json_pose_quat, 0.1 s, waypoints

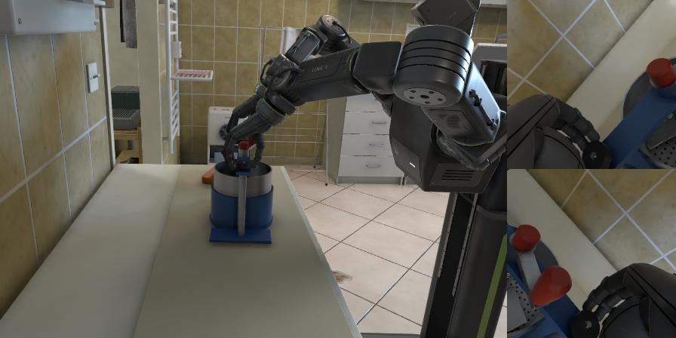R 535 -59 996, 0 -2 -100, 98 19 0, 31, tips 12 17 104, 18 61 105, 3 61 105, -10 58 102, -23 60 92. L 534 140 995, -2 0 -100, -99 13 2, 32, tips 14 -18 104, 17 -63 106, 3 -62 105, -11 -61 102, -24 -62 92. Base. Camera 538 997 1275, -3 -95 -32, -100 1 4
{"right": {"position": [0.535, -0.059, 0.996], "rotation": [0.005, 0.637, 0.771, -0.006], "gripper": 0.031, "thumb": [0.012, 0.017, 0.104], "index": [0.018, 0.061, 0.105], "middle": [0.003, 0.061, 0.105], "ring": [-0.010, 0.058, 0.102], "little": [-0.023, 0.060, 0.092]}, "left": {"position": [0.534, 0.140, 0.995], "rotation": [0.005, 0.661, -0.751, -0.006], "gripper": 0.032, "thumb": [0.014, -0.018, 0.104], "index": [0.017, -0.063, 0.106], "middle": [0.003, -0.062, 0.105], "ring": [-0.011, -0.061, 0.102], "little": [-0.024, -0.062, 0.092]}, "base": [0.000, 0.000, 0.000]}

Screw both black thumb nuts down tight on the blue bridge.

{"right": {"position": [0.537, -0.059, 0.997], "rotation": [0.009, 0.295, 0.956, -0.003], "gripper": 0.027, "thumb": [0.013, 0.021, 0.105], "index": [0.018, 0.057, 0.105], "middle": [0.004, 0.057, 0.105], "ring": [-0.010, 0.055, 0.102], "little": [-0.023, 0.057, 0.092]}, "left": {"position": [0.537, 0.140, 0.996], "rotation": [0.002, 0.897, -0.441, 0.000], "gripper": 0.026, "thumb": [0.013, -0.023, 0.104], "index": [0.017, -0.057, 0.106], "middle": [0.004, -0.057, 0.105], "ring": [-0.011, -0.058, 0.102], "little": [-0.023, -0.059, 0.092]}}
